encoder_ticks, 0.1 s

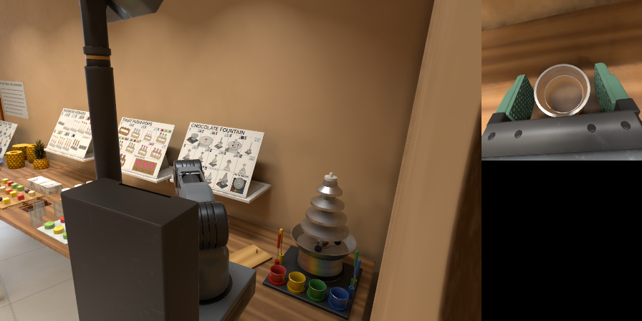R joints -43 78 79 -123 53 -21, 586 315 30, 93 -6 -37, -7 -100 0, 78. Torso joints 580. Base. Camera -481 -359 727, 86 42 -28, 44 -90 4
1562,2934,2944,647,2655,1811,78,580,0,0,2048

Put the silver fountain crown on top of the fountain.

1563,2934,2945,643,2655,1813,50,580,0,0,2048
